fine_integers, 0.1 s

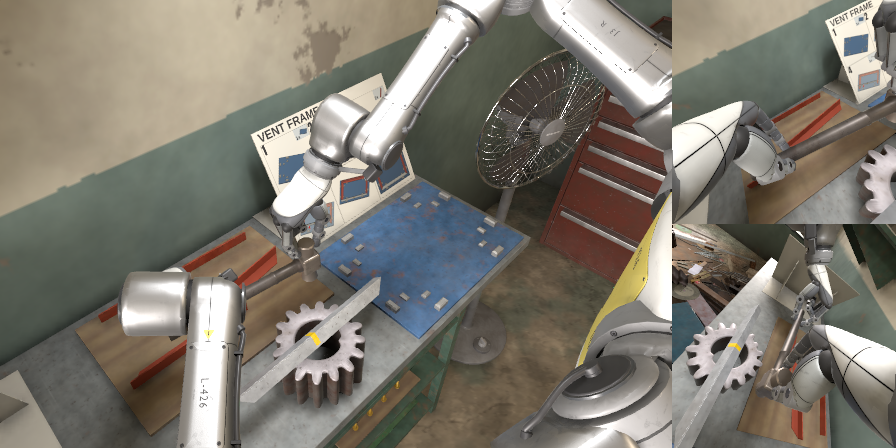R 591 88 212, -3 -10 -99, 30 95 -11, 14, tips 15 30 134, 17 70 135, 7 49 67, -11 47 60. L 652 285 174, -7 -25 -96, -96 29 -1, 6, tips 16 -35 134, 17 -65 135, 7 -48 67, -11 -47 60. Base. Camera 178 543 834, 44 -58 -68, -79 -61 0
59081,8832,21222,-4808,-30874,1677,1352,1518,2985,13384,1659,7020,13538,677,4894,6741,-1064,4695,6000,65242,28525,17428,17343,-23516,2386,563,1601,-3491,13382,1730,-6523,13514,676,-4826,6734,-1109,-4697,6018,0,0,0

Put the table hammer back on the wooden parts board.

59929,7803,19827,-2633,-31118,1982,0,1816,6875,11686,2449,2905,11446,673,4867,6812,-1063,4703,6003,63403,28240,15506,18915,-22393,2452,0,2000,-7387,11483,2424,-2612,11408,671,-4831,6731,-1108,-4704,6020,17,-16,-3
